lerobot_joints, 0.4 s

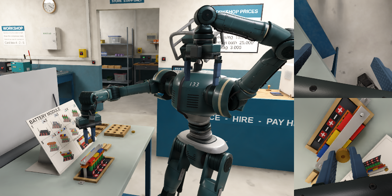R joints 77 36 -71 80 -102 99 -48, 544 -216 160, 0 0 -100, 100 -1 0, 24. L joints -8 138 44 99 -36 104 -141, 330 255 494, 0 0 -100, 0 100 0, 110. Torso joints 455. Base. Camera 953 729 610, -61 -76 -23, -78 63 1
{"right_j1.pos": 77.0, "right_j2.pos": 36.1, "right_j3.pos": -71.3, "right_j4.pos": 79.6, "right_j5.pos": -102.3, "right_j6.pos": 98.6, "right_j7.pos": -48.4, "right_grip.pos": 22, "left_j1.pos": -8.1, "left_j2.pos": 138.1, "left_j3.pos": 43.6, "left_j4.pos": 98.9, "left_j5.pos": -36.4, "left_j6.pos": 103.6, "left_j7.pos": -141.1, "left_grip.pos": 100, "t1.pos": 454.9, "forward.pos": 0.0, "left.pos": 0.0, "turn_left.pos": 0.0}

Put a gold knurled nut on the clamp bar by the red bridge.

{"right_j1.pos": 80.0, "right_j2.pos": 23.8, "right_j3.pos": -74.8, "right_j4.pos": 62.5, "right_j5.pos": -103.7, "right_j6.pos": 95.2, "right_j7.pos": -80.9, "right_grip.pos": 0, "left_j1.pos": -8.1, "left_j2.pos": 138.1, "left_j3.pos": 43.6, "left_j4.pos": 98.9, "left_j5.pos": -36.3, "left_j6.pos": 103.6, "left_j7.pos": -141.1, "left_grip.pos": 100, "t1.pos": 454.9, "forward.pos": -0.2, "left.pos": -0.1, "turn_left.pos": 0.0}
